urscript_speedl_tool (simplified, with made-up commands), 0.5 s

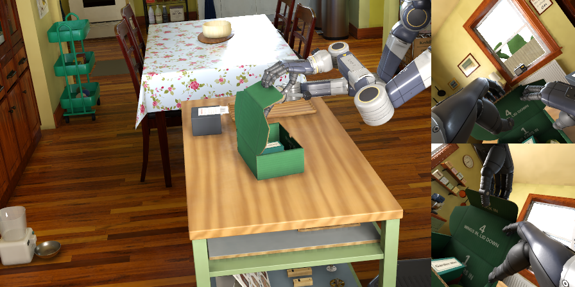R 83 721 1877, -55 48 -68, -38 -87 -31, 95, tips 13 -6 125, 24 105 124, 7 103 126, -10 40 66, -21 39 60. L 144 625 1830, -62 78 -10, 77 63 12, 54, tips 15 -13 125, 21 -82 125, 4 -82 125, -13 -81 122, -28 -83 109. Base. Camera 866, -3 40 91, 100 7 0

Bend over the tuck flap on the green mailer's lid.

right: speedl(in_tool([0.000, 0.000, 0.001, 0.00, 0.00, 0.00]), a=5)
right: rq_move(0)
right: set_thumb([0.002, -0.009, -0.005])
right: set_index([0.000, 0.000, 0.000])
right: set_middle([-0.002, 0.005, 0.000])
right: set_ring([0.000, 0.000, 0.000])
right: set_little([0.000, 0.000, 0.000])
left: speedl(in_tool([0.001, 0.039, 0.064, 0.28, 0.00, 0.00]), a=5)
left: rq_move(125)
left: set_thumb([0.000, 0.000, 0.000])
left: set_index([0.000, 0.003, 0.002])
left: set_middle([0.000, 0.003, -0.001])
left: set_ring([0.000, -0.002, 0.000])
left: set_little([0.000, 0.000, 0.000])
set_base([0.000, 0.000, 0.000])
